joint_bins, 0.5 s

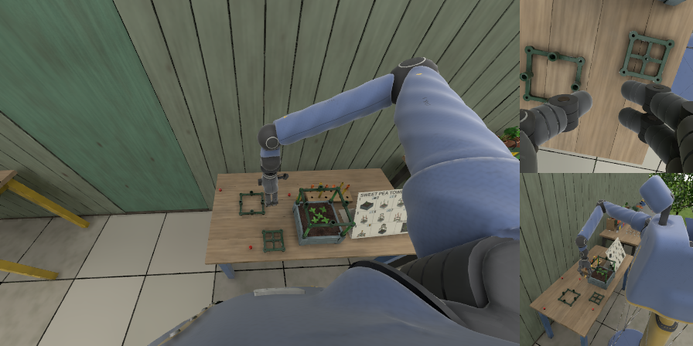R joints 92 38 -116 124 -69 -13 -5, 575 -171 309, 2 -2 -100, -100 3 -2, 27, tips 0 -26 177, 15 24 178, -15 24 178. Torso joints 902. Base. Camera 134 -23 1034, 63 -15 -76, -23 -97 0

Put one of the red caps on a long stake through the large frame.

128 130 128 128 129 128 127 46 128 128 128 128 128 128 128 128 128 128 135 196 140
